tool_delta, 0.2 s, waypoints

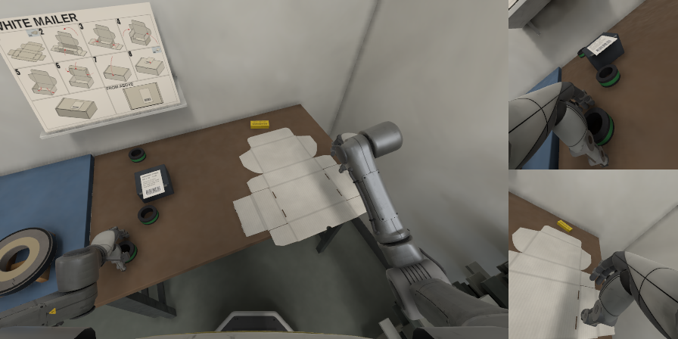R 291 585 501, 0 100 0, 0 0 100, 59, tips 13 13 134, 25 88 135, 6 89 135, -11 89 131. L -434 751 248, 0 100 0, 38 0 -93, 96, tips 10 5 134, 25 -108 136, 6 -108 136, -11 -107 132. Base. Head 0 52. Camera 780, 0 78 62, 100 0 0

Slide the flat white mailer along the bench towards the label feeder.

R500500500500500500501t500500500i500500500m500500500r500500500 L501500451500500502501t500500500i500500500m500501499r500500500 E500500
